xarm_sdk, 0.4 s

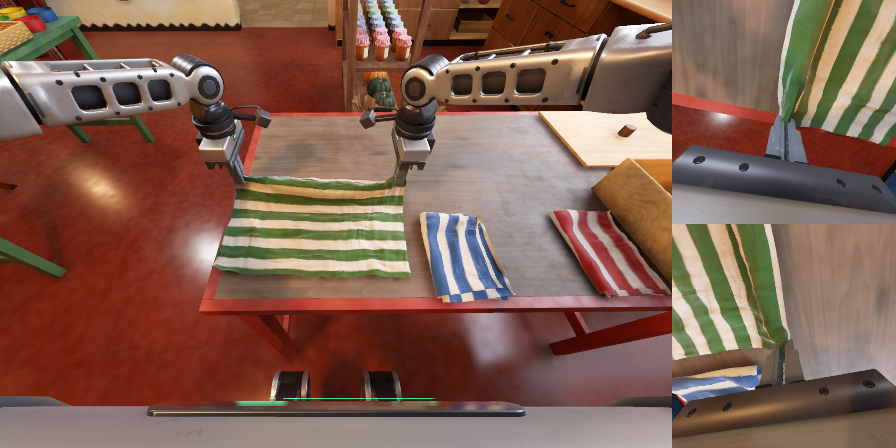R 525 -142 860, 0 0 -100, 100 0 0, 5. L 526 219 860, 0 0 -100, -100 0 0, 2. Base. Head 0 54. Camera 113 0 1255, 58 0 -81, 0 -100 0
right.set_servo_cartesian([525.0, -141.5, 859.8, 179.8, -0.1, 90.3])
right.set_gripper_position(38)
left.set_servo_cartesian([526.5, 218.8, 860.2, -179.8, -0.1, -90.0])
left.set_gripper_position(17)
base.move(0.0, 0.0, 0.0)
head.move(0.0, 54.3)

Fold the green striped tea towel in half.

right.set_servo_cartesian([491.4, -140.5, 888.3, 180.0, -0.1, 90.2])
right.set_gripper_position(51)
left.set_servo_cartesian([494.6, 220.3, 887.6, -180.0, -0.1, -90.1])
left.set_gripper_position(0)
head.move(0.0, 54.2)
